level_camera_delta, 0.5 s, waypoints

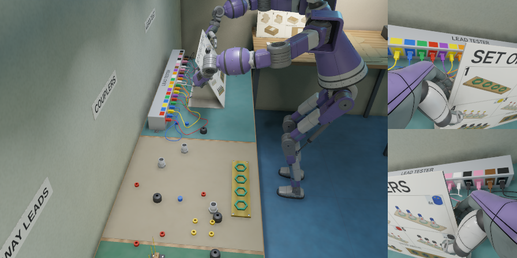R 100 807 1854, 28 61 -74, -86 50 9, 30, tips 15 24 124, 24 69 125, 6 69 125, -10 40 66. L 59 808 1468, 43 61 67, 86 -50 -10, 30, tips 15 -24 125, 24 -69 125, 6 -69 126, -10 -40 66. Base. Camera 966, 0 60 80, 100 1 0

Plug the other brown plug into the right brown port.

R484440555501501501501t500500500i500500500m500500500r500500500 L473440453500499501500t500500500i500500500m500500500r500500500 B500500500
